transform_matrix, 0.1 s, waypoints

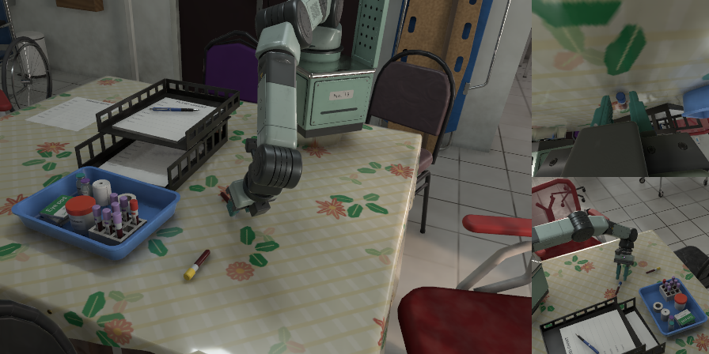R 373 349 777, 6 -63 -77, 100 9 0, 28. Camera 663 1093 1316, -37 -78 -50, -92 40 5
matrix: -0.075 0.996 0.056 0.373 0.768 0.093 -0.634 0.349 -0.637 -0.004 -0.771 0.777; gripper: 0.028

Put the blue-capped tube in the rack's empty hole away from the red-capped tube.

matrix: -0.073 0.996 0.058 0.373 0.765 0.093 -0.637 0.349 -0.640 -0.003 -0.769 0.777
